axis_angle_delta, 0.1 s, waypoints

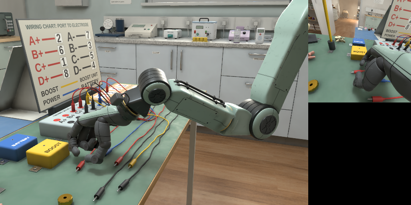R 600 376 740, 20 41 -89, 95 -32 6, 13, tips 22 34 128, 23 79 130, 8 53 90, -13 48 79. Base. Camera 235 881 1084, 31 -90 -30, -94 -33 1

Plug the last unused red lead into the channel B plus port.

position: -0.3 -0.1 -1.8; rotation: 0.25 0.96 0.10 2.4; thumb: 0.0 0.0 0.0; index: 0.1 -0.1 0.0; middle: 0.0 0.0 0.0; ring: 0.0 0.0 0.0
base: 0.0 0.0 0.0
